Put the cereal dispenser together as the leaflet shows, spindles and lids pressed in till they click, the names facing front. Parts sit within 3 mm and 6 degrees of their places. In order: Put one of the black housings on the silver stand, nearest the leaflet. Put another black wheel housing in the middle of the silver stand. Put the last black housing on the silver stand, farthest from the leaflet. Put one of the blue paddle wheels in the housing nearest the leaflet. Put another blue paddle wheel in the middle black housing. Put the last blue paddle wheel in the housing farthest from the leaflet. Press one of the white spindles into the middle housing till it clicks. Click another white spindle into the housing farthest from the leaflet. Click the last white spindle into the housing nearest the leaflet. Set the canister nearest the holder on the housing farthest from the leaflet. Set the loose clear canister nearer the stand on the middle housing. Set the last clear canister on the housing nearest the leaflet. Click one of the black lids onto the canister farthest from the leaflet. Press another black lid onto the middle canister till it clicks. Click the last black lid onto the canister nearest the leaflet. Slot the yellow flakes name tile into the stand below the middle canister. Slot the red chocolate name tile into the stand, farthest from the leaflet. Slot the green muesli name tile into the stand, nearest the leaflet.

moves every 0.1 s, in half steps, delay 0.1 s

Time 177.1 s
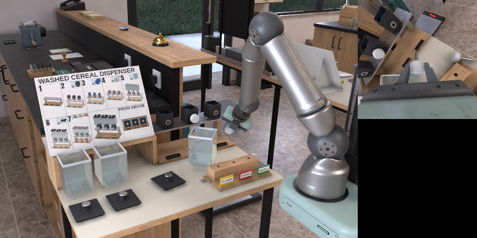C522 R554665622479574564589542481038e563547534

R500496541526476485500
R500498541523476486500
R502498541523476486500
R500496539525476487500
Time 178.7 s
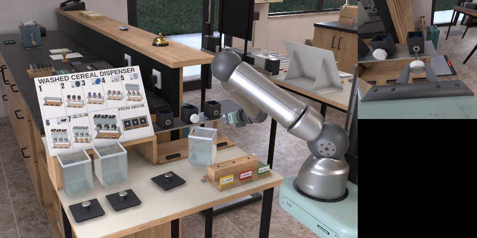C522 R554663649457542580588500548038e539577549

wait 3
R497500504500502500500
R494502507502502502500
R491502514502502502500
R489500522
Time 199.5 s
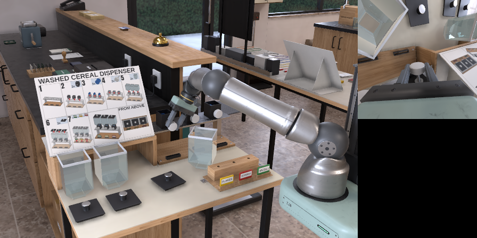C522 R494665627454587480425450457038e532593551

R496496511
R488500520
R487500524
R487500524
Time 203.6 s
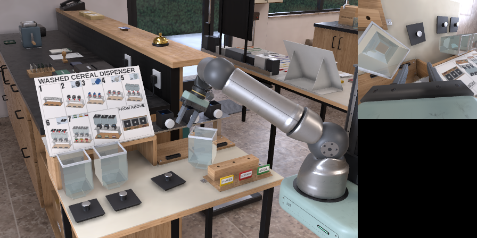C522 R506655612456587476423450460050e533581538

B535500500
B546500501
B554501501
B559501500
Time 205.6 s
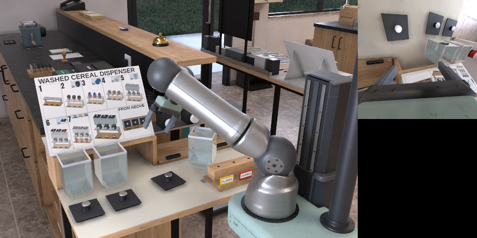C522 R481652595453588490436459436110e491575515

R588494530531480508500e522482523
R586502530531480508500e525486530
R586508530529480506500e525492538
R585514532531480506500e526496544
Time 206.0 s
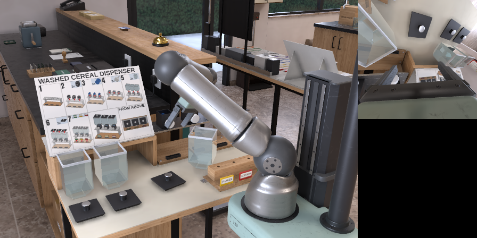C522 R500652601448585503449472419110e496571520

R586516530531480508500e530500553
R584516529529480508500e533504558
R576516528527482508500e535506556
R567514524525484505500e534508552
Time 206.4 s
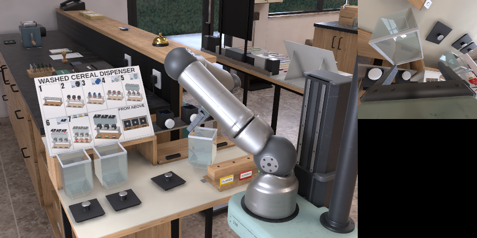C522 R519655608442580513464489407110e503571531

R550510516518488504500e525508538
R532506511512492502500
R515504505
hold
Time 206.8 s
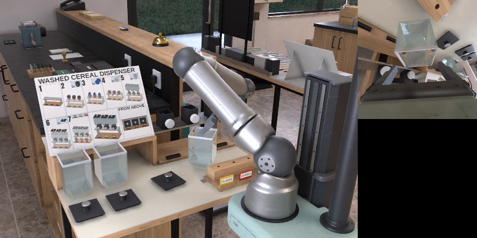C522 R529657611438576518472500404110e509573540

hold
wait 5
R502500500
hold
hold
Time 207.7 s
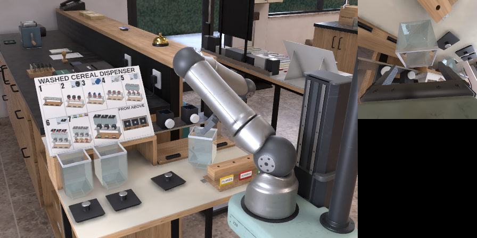C522 R529657611438577518472500404110e509573541

hold
R496508501
R492520500
R487534502
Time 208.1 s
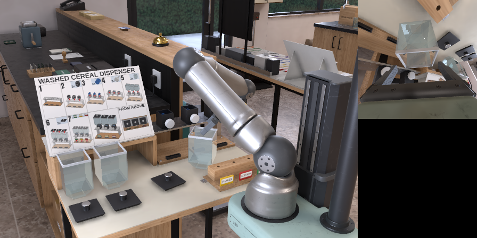C522 R528658611438577518472500404110e509573541

R485544503
R483546503
R487540503e489528512
R491526502
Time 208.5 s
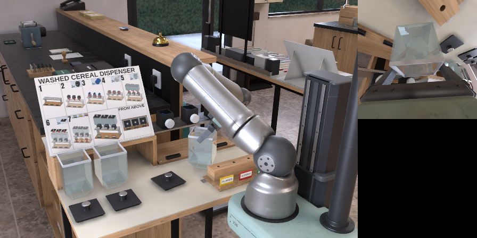C522 R525668612438577518472500404110e507578543

R494516501
hold
hold
R500500500500500502460
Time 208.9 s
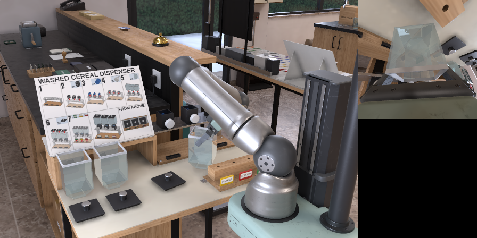C522 R524671612438577518472500404110e506581544

R500500500500500502460
R502500500500498500460
R500500500500498500490
R500500500500500500490
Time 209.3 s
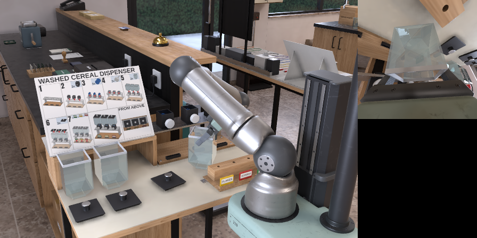C522 R524670612438576518472500404100e506581544

R500500500500500500490
hold
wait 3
R500492500
R502482502500502500500
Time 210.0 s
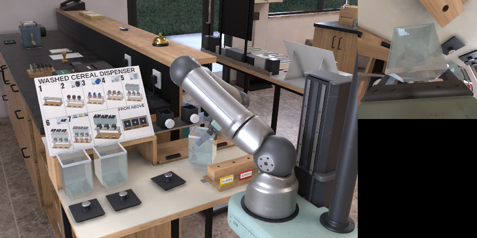C522 R524670612438576518472500404100e507581545

R504462511502506500500
R508446522502510500500
R515430538500516500500e511474488
R520422553500522500500e512476490
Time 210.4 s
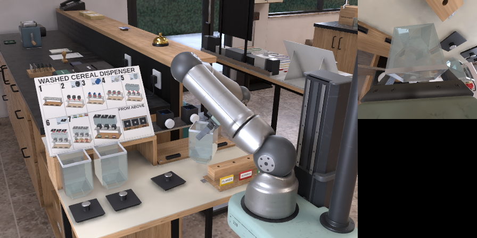C522 R525663614439576521468500405100e508576542

R524416562500526500500e516476493
R527414567500528500500
R527416569500530500500
R527416569502530500500
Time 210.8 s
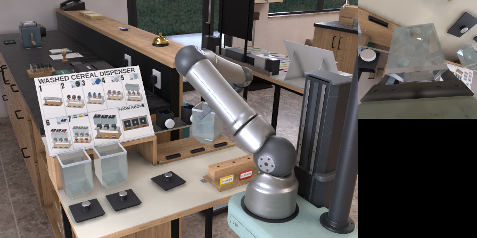C522 R530645627444577531451499413100e511571541

R527414567502530500500e515490507
R529416569502530500500e514496511
R524424572500528500500e517502518
R521434576500528500500e519510526
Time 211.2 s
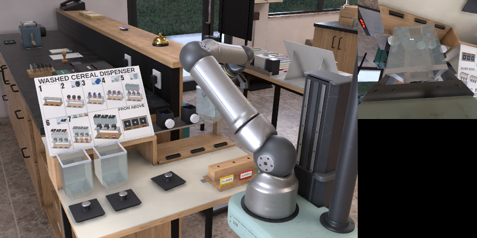C522 R536627642453577543432500426100e515569542

R513454584502528500500
R507476593502526500500
R503492595502524500500
R499502586502520500500
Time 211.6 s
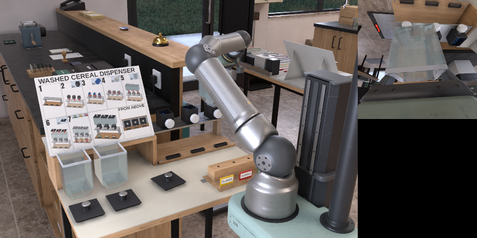C522 R540616661463577552419500442100e519573550

R497506563502516500500
R498504540500510500500
R498502518
R501500506
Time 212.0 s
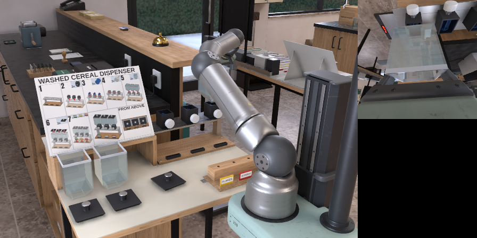C522 R539617675469577556412500452100e524580558

hold
hold
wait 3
R500502498502502502500
R503506496
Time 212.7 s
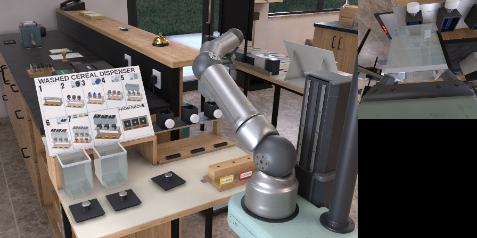C522 R539617676469577556412500452100e525581559

R501510496
R500516498
R500518498
R500518500
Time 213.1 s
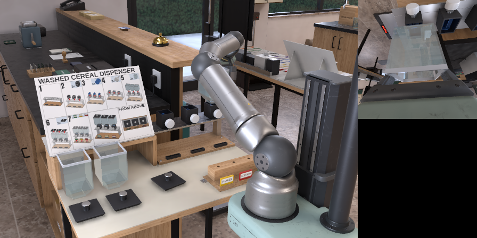C522 R540620675469576557412499453100e524581558

R500518500
R500518500
R500510500
hold
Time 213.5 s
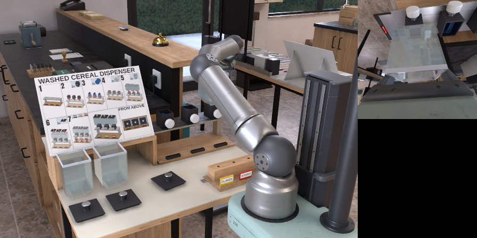C522 R540623675469576557412500453100e523582558

hold
R500508500500500500510
R500508500500500500507
hold
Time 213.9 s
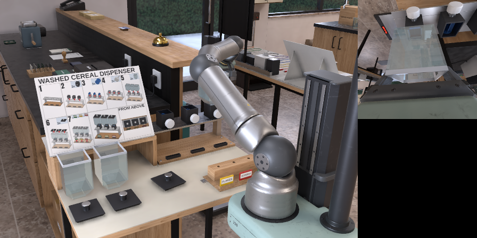C522 R540624675470576557412500453109e522582558

R500498500
hold
hold
R503492496
R504480493e498496498
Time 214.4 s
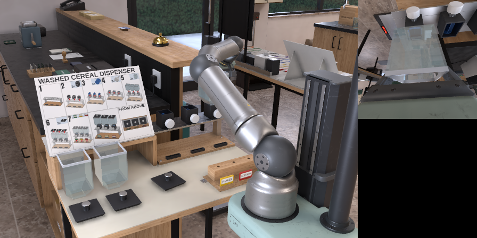C522 R540624675470576557412500453107e522582558

R507464485
R508452479
R505436475
R498428471
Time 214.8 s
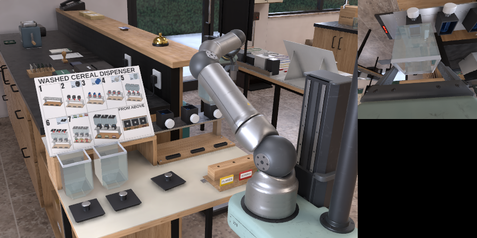C522 R541615672469576557412500453107e522579556

R483434464
R466448456
R449474449
R439498440500500500503e445486440
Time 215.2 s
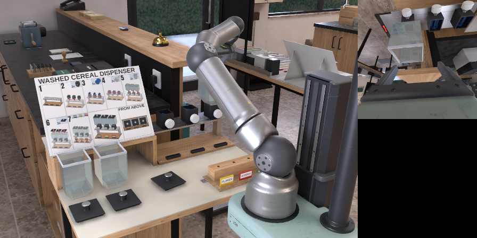C522 R536602663469576557412500453107e520571549

R432518435e436494432
R428528432e438496426
R427532430e442498423
R427534428e447502422
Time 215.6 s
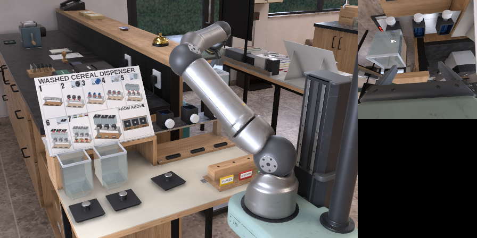C522 R521606649469576558412500453110e506569533

R427534430498500500500e451506420
R427532430e455510421
R427534430
R427534430
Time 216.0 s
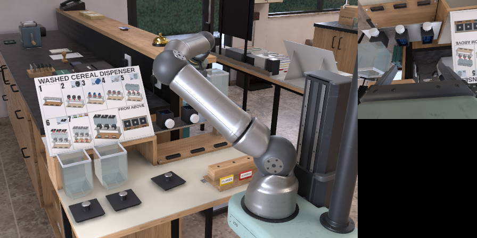C522 R504614633469576557412500453110e495570516

R425534429
R427532430e467524420
R427532430e469530420
R427534430e477528422
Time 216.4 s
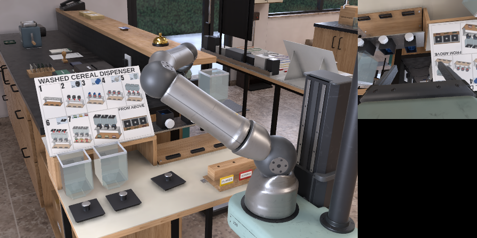C522 R488621618469576557412500453110e488573498

R427534430e482528421
R427532430e485530423
R427532430e489532424
R427534430e493532427
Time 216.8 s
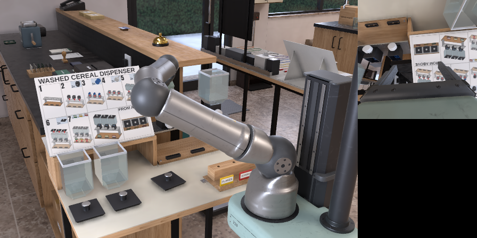C522 R472628602469576557412500453110e483580480

R425534429e494536429
R427534430e497536434
R427534430e499540436
R429536430
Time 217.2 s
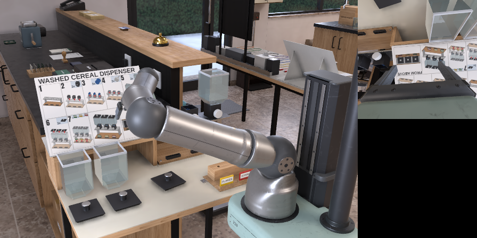C522 R455636587469576557412500453110e482588465

R435546438
R445556448
R459566461e496548471
R470566469500500500500
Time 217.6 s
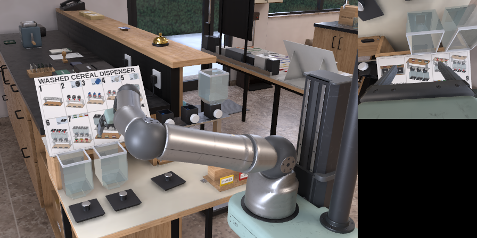C522 R442647574469576557412500453110e482596454

R481554482
R490534490
R495516495
R498506498
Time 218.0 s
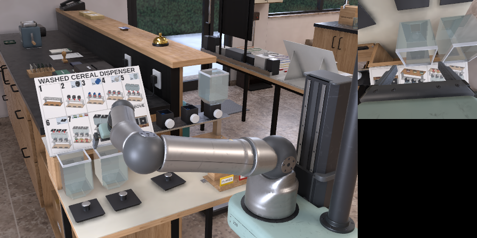C522 R438657570470576557412500453110e481604450

hold
hold
hold
R499508504
R496520507
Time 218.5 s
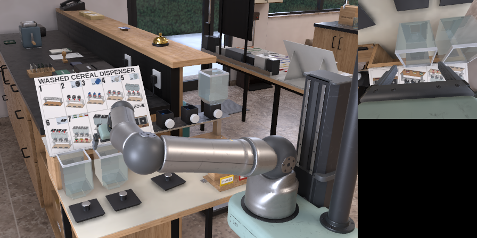C522 R438657570470576557412500453110e481604450

R493536513500502500500
R490544516e486532520
R490548516
R491540514
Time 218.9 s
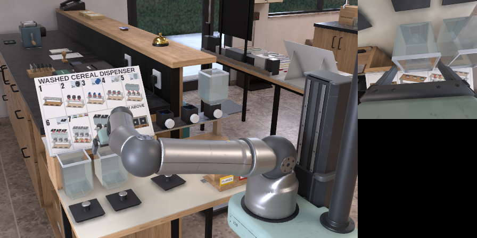C522 R437664573470576557411500454110e479608453

R496528509
R499514506
R500506500
R498502500
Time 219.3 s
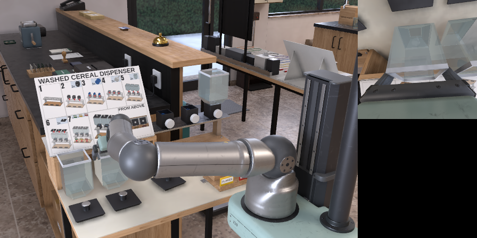C522 R436670575470576557411500454110e478612456

hold
hold
R500500500500500500460
R500500500500500500460
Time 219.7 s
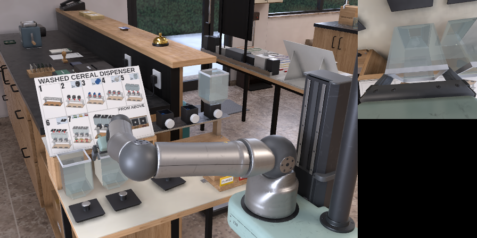C522 R436671575470576557411500454110e478612456

R500500500500500500460
R500500500500500500490
R500500500500500500490
R500500500500500500490
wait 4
R502492500
R504482501
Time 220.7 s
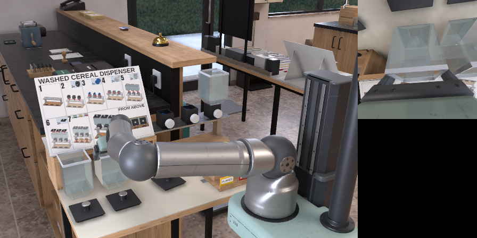C522 R436671575470576557411500454100e478612456

R509464504e504480499
R521448508e504476503
R538432516e505464505
R553426521
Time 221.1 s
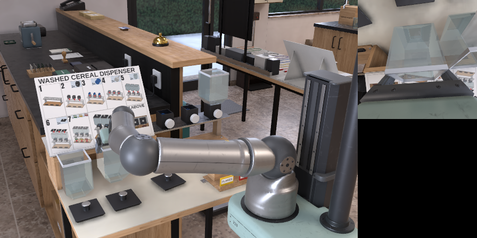C522 R439662577470576557411500454100e478608456

R562424527
R565424534
R567430542e506454532
R569438551500500500500e503460546
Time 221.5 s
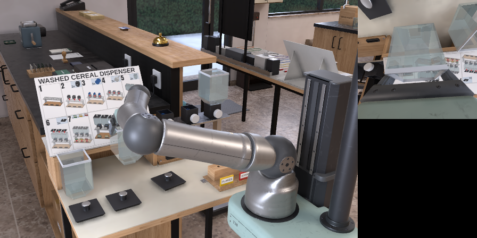C522 R453645583470576557411500454100e480596459

R567446561e502458558
R567452569e502460570
R566456575e503464576
R566458575e508464581
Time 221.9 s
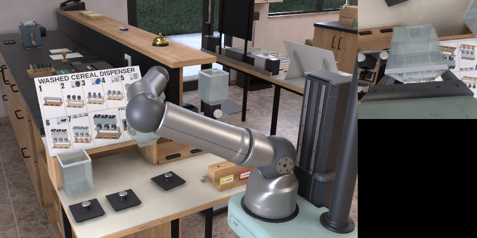C522 R468634597470577557411500454100e481587471

R564458574e512466580
R566458575e514470582
R566458575e518472583
R566456575e523474584
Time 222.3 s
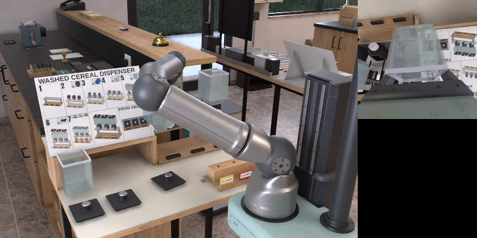C522 R482625613470577557411500454100e483579489

R566458575e528476583
R564460574500498500500e530480584
R561468580
R556480583
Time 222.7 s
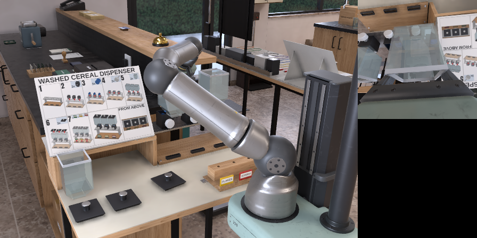C522 R497616630470577556412500453100e489574507

R549492588502500500500
R544502593
R539510588e535526589
R533510578
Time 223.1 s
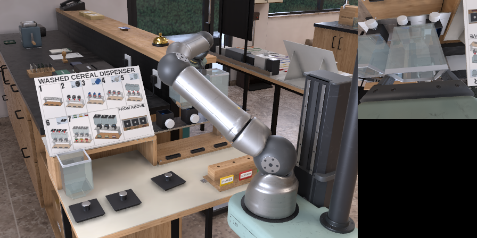C522 R508615650470577556412500453100e498574528

R521510555
R513506535
R505502515
hold
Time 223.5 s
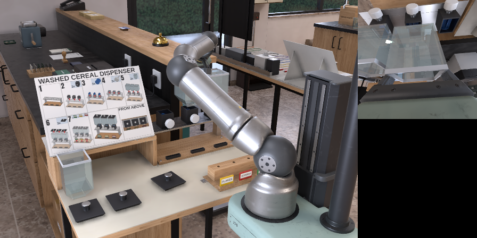C522 R512617661469577557412500453100e504579541

R500498500
hold
hold
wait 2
R502502498
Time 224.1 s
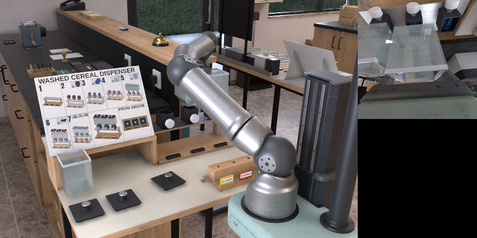C522 R512617661469576557412500453100e504579541

R502506498500502500500
R500510500
R498514500
R500518500
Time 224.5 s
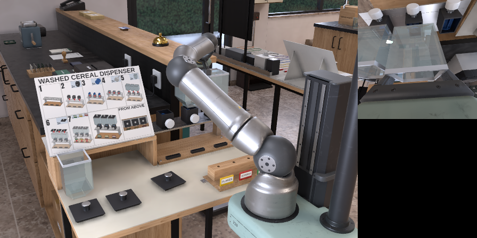C522 R512619661470576557411500454100e504580541

R500518500
R500518500
R500516500
hold
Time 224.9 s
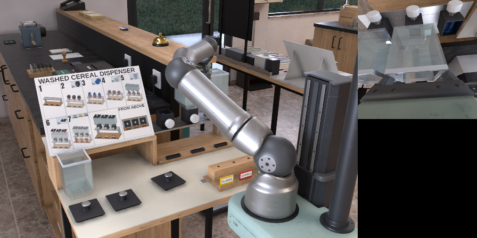C522 R512623661470576557411500454100e503581541

R500504498
R500504500
hold
R500504500498500500510
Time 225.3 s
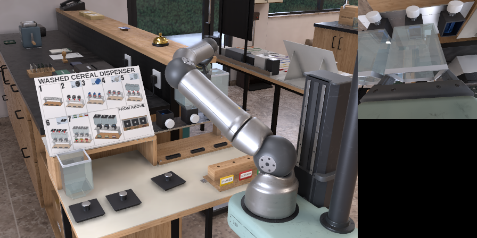C522 R512623661470576557411500454100e503581541

R500504500500500500507
hold
hold
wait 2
R503492496
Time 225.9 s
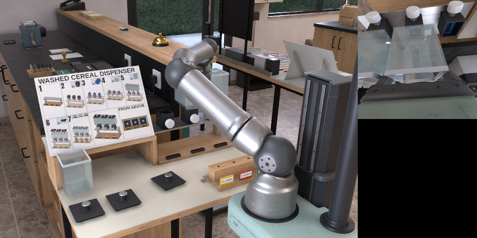C522 R512624661470576557411500454107e503581541

R506480491
R507464485
R506454479
R497452467e492478470
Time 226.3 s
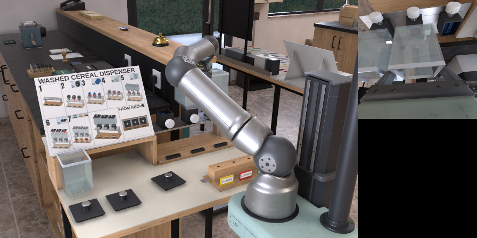C522 R513620659470576557411500454107e503579539

R483456456502500500500
R460466445505500503500
R444480435509500504500
R431488429509500504500e459490410
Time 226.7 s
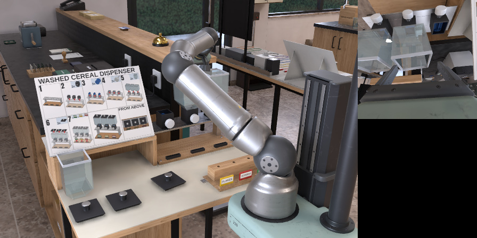C522 R509610650469575559411500454107e500573529

R425494427509500506503e460500408
R425502427509500506500e464504407
R423510427509500504500e466508405
R425520427509500504500e470516408
